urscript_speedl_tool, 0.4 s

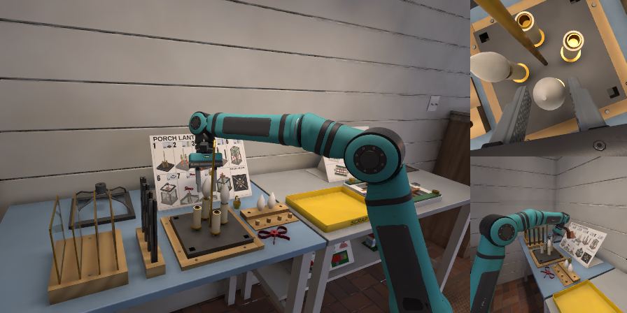R -67 403 850, 12 89 -43, -96 -1 -28, 41. Base. Camera 555, 2 31 95, 100 -7 0

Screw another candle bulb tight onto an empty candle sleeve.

speedl(in_tool([0.002, 0.002, 0.000, -0.32, 0.01, 0.61]), a=5)
rq_move(193)
set_base([0.000, 0.000, -0.002])
